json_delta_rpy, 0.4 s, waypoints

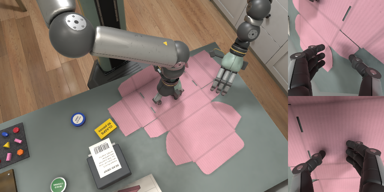R 521 -66 20, 0 1 -100, 1 100 1, 50, tips 0 -36 145, 23 33 146, 0 32 146, -23 33 146. L 617 136 43, 28 -54 -80, -36 71 -61, 60, tips 0 42 146, 23 -35 147, 0 -35 147, -23 -35 147. Base. Camera 769 -356 835, -34 24 -91, 58 81 0

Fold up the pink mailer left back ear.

{"right": {"position": {"x": -2.6, "y": -2.7, "z": -12.6}, "rotation": {"roll": 0.3, "pitch": -0.4, "yaw": -0.1}, "grip": 0.29, "thumb": {"thumb_x": 0.0, "thumb_y": 5.5, "thumb_z": 0.0}, "index": {"index_x": 0.0, "index_y": -1.1, "index_z": 1.1}, "middle": {"middle_x": 0.0, "middle_y": -0.5, "middle_z": 0.5}, "ring": {"ring_x": 0.0, "ring_y": -0.3, "ring_z": 0.0}}, "left": {"position": {"x": -1.9, "y": -16.2, "z": 35.6}, "rotation": {"roll": -1.2, "pitch": -0.2, "yaw": -0.6}, "grip": 0.36, "thumb": {"thumb_x": 0.0, "thumb_y": -8.1, "thumb_z": -0.8}, "index": {"index_x": 0.0, "index_y": 0.0, "index_z": 0.1}, "middle": {"middle_x": 0.0, "middle_y": 0.0, "middle_z": 0.1}, "ring": {"ring_x": 0.0, "ring_y": 0.0, "ring_z": 0.1}}, "base": {"forward": 0.1, "left": 0.4, "turn_left": 0.0}}
